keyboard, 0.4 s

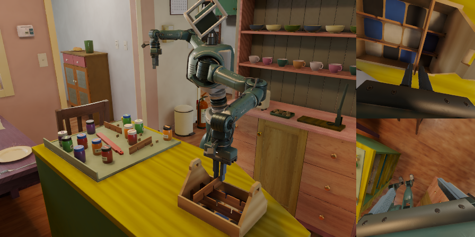R -159 323 1946, 0 100 0, 10 0 100, 110. L 141 548 882, 0 100 0, -74 0 67, 15. Base. Camera 624, 0 34 94, 100 1 0

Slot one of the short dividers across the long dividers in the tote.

L> a23 r21 s28 i2 j2 x15
